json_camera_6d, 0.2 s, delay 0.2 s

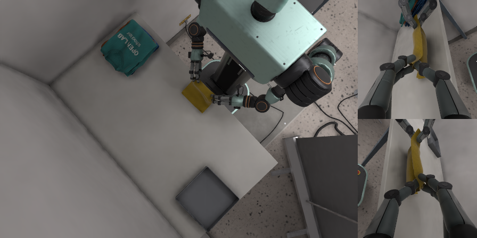R 91 -203 1274, 1 94 33, -42 30 -85, 0, tips 0 -2 146, 12 9 150, -12 15 144. L 179 -108 1266, -91 -15 40, 43 -30 85, 0, tips 0 0 145, 12 -11 148, -12 -14 143. Base. Camera 1322, 0 -10 -99
{"right": {"position": [0.091, -0.203, 1.274], "rotation": [0.907, 0.132, -0.401, -0.422, 0.302, -0.855], "gripper": 0.000, "thumb": [0.000, -0.002, 0.146], "index": [0.012, 0.009, 0.150], "middle": [-0.012, 0.015, 0.144]}, "left": {"position": [0.179, -0.108, 1.266], "rotation": [0.009, -0.942, -0.336, 0.425, -0.301, 0.854], "gripper": 0.000, "thumb": [0.000, 0.000, 0.145], "index": [0.012, -0.011, 0.148], "middle": [-0.012, -0.014, 0.143]}, "base": [0.000, 0.000, 0.000]}

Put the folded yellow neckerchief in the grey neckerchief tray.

{"right": {"position": [0.071, -0.189, 1.248], "rotation": [0.870, 0.139, -0.473, -0.489, 0.368, -0.791], "gripper": 0.000, "thumb": [0.000, 0.025, 0.126], "index": [0.012, -0.022, 0.132], "middle": [-0.012, 0.006, 0.140]}, "left": {"position": [0.159, -0.092, 1.239], "rotation": [-0.002, -0.908, -0.419, 0.488, -0.366, 0.792], "gripper": 0.000, "thumb": [0.000, -0.026, 0.126], "index": [0.012, 0.019, 0.134], "middle": [-0.012, -0.009, 0.141]}, "base": [0.000, 0.000, 0.000]}
